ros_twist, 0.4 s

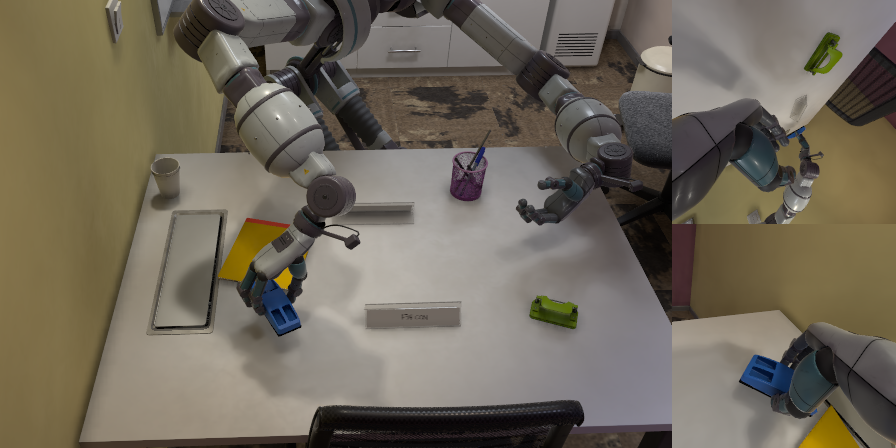R 565 -839 88, -4 -12 -99, -34 -93 12, 47, tips 21 23 153, 30 90 155, 6 92 154. L 822 -277 170, -30 -81 50, 17 47 87, 38, tips 21 -29 153, 30 -87 154, 6 -87 154. Camera 1317 -1466 1148, -51 55 -66, 73 68 0

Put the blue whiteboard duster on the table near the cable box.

right_twist: {linear: {x: -0.070, y: -0.207, z: 0.000}, angular: {x: 0.00, y: 0.01, z: -0.29}}
right_gripper: {position: 0.032}
right_thumb: {thumb_x: 0.000, thumb_y: 0.000, thumb_z: 0.000}
right_index: {index_x: 0.000, index_y: 0.000, index_z: 0.000}
right_middle: {middle_x: 0.000, middle_y: 0.000, middle_z: 0.000}
left_twist: {linear: {x: 0.000, y: 0.000, z: 0.000}, angular: {x: 0.00, y: 0.00, z: 0.00}}
left_gripper: {position: 0.038}
left_thumb: {thumb_x: 0.000, thumb_y: 0.000, thumb_z: 0.000}
left_index: {index_x: 0.000, index_y: 0.000, index_z: 0.000}
left_middle: {middle_x: 0.000, middle_y: 0.000, middle_z: 0.000}
